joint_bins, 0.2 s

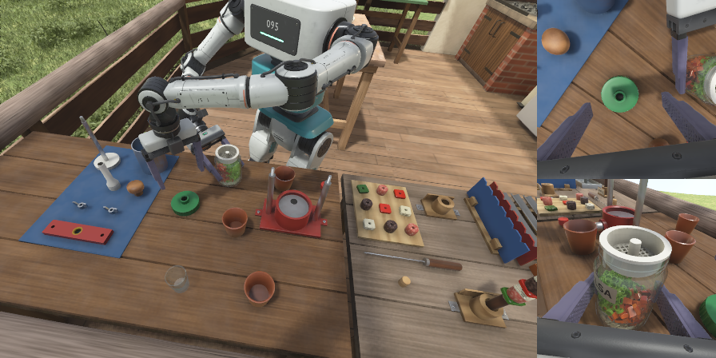R joints 35 30 -64 92 -78 41 -68, 407 79 47, 0 91 -42, 100 0 0, 88. L joints 90 9 -98 58 96 -83 130, 570 62 126, -2 -1 -100, -99 13 1, 112. Torso joints 375. Base. Camera 764 568 670, -51 -44 -74, -70 71 6

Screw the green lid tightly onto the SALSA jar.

127 128 128 127 128 128 127 148 115 120 123 107 123 139 134 224 130 128 128 128
